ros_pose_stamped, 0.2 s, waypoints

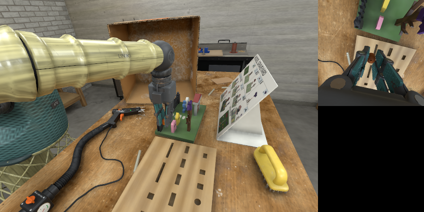R 725 -214 145, 0 0 -100, 89 -46 0, 18. Base. Camera 706 -678 479, 0 86 -51, 100 -5 -8
pose: {position: {x: 0.7249, y: -0.2138, z: 0.1450}, orientation: {x: -0.855, y: -0.518, z: 0.000, w: 0.000}}
gripper: {position: 0.0178}
base: {forward: 0.0000, left: 0.0000, turn_left: 0.000}

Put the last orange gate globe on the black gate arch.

pose: {position: {x: 0.7276, y: -0.1639, z: 0.1650}, orientation: {x: -0.855, y: -0.518, z: 0.002, w: 0.001}}
gripper: {position: 0.0092}
